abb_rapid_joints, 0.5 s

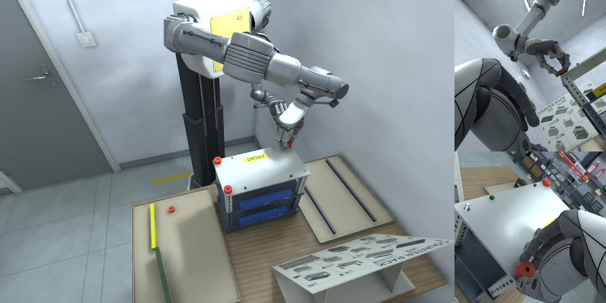R joints 94 35 -102 91 -86 100 -8, 531 -127 276, 1 -1 -100, -17 -99 1, 17, tips 16 34 134, 27 68 135, 7 66 135, -11 47 60. L joints -26 30 -44 123 28 21 -26, 370 82 163, 75 -52 -42, -34 24 -91, 19, tips 12 -8 134, 22 -42 120, 5 -43 116, -11 -41 115. Torso joints 932. Base. Camera 825 -733 871, -50 50 -71, 72 70 -2
T_ROB_R: MoveAbsJ [94.4,34.7,-101.5,91.2,-86.4,100.2,-7.9], vmax, fine, tool0;
T_ROB_R: g_MoveTo 17.3;
T_ROB_R: Set_thumb [15.8,33.6,134.0];
T_ROB_R: Set_index [26.6,68.2,135.3];
T_ROB_R: Set_middle [7.4,66.0,134.8];
T_ROB_R: Set_ring [-10.8,46.6,60.3];
T_ROB_L: MoveAbsJ [-26.2,30.4,-44.1,122.9,27.9,21.2,-25.5], vmax, fine, tool0;
T_ROB_L: g_MoveTo 18.6;
T_ROB_L: Set_thumb [11.6,-7.9,133.6];
T_ROB_L: Set_index [21.7,-41.9,119.7];
T_ROB_L: Set_middle [5.4,-43.4,116.2];
T_ROB_L: Set_ring [-11.0,-41.1,115.2];
Set_torso [932.4];
Set_base [0.0,0.0,0.0];

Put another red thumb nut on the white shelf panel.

T_ROB_R: MoveAbsJ [86.5,37.9,-97.5,75.8,-60.9,98.6,31.1], vmax, fine, tool0;
T_ROB_R: g_MoveTo 2.6;
T_ROB_R: Set_thumb [11.7,52.5,128.0];
T_ROB_R: Set_index [24.3,57.2,132.0];
T_ROB_R: Set_middle [7.0,59.0,131.8];
T_ROB_R: Set_ring [-10.7,45.9,60.7];
T_ROB_L: MoveAbsJ [-26.3,30.4,-44.1,123.1,27.9,21.2,-25.5], vmax, fine, tool0;
T_ROB_L: Set_thumb [11.3,-7.8,133.5];
T_ROB_L: Set_index [21.5,-41.6,119.9];
T_ROB_L: Set_middle [5.4,-43.3,116.1];
T_ROB_L: Set_ring [-11.0,-41.0,115.2];
Set_torso [931.5];
Set_base [0.1,0.3,0.0];
